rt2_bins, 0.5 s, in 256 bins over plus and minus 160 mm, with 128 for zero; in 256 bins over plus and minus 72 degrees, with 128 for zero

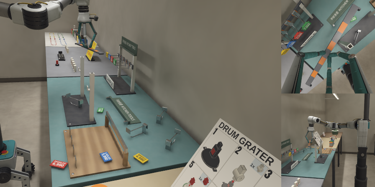R 631 -149 301, 11 -1 -99, -96 -25 -10, 10, tips 0 -16 198, 4 8 195, -4 8 196. Base. Camera 369 -1596 589, 38 85 -37, 92 -37 9

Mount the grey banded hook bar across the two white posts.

0 86 27 126 130 97 123 255 128 128 128 128 128 128 128 128 128 128 128 128
